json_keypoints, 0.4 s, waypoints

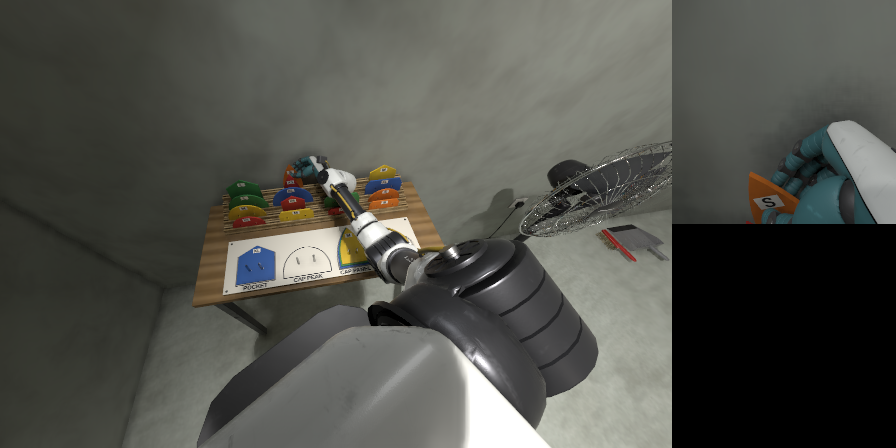R 664 -312 148, 60 68 -41, 77 -62 10, 18, tips 15 30 125, 21 63 125, 4 63 125, -13 63 122, -27 66 109. Base. Head -37 55. Camera 52 -48 727, 46 -35 -82, -60 -80 0
{"arm": {"points": [592.0, -393.6, 197.6, 649.7, -299.7, 146.4, 679.3, -323.6, 150.3], "thumb": [15.4, 30.0, 124.7], "index": [20.9, 63.4, 125.1], "middle": [3.9, 63.0, 125.5], "ring": [-12.9, 63.3, 121.8], "little": [-27.4, 65.6, 109.3]}, "base": [0.0, 0.0, 0.000], "head": [-0.645, 0.953]}

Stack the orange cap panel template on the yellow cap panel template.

{"arm": {"points": [592.7, -391.8, 196.0, 652.6, -299.7, 145.1, 677.7, -320.0, 148.3], "thumb": [15.4, 36.0, 124.7], "index": [20.9, 59.4, 125.1], "middle": [3.9, 58.0, 125.5], "ring": [-12.9, 57.3, 121.8], "little": [-27.4, 60.6, 109.3]}, "base": [0.1, 0.0, 0.000]}
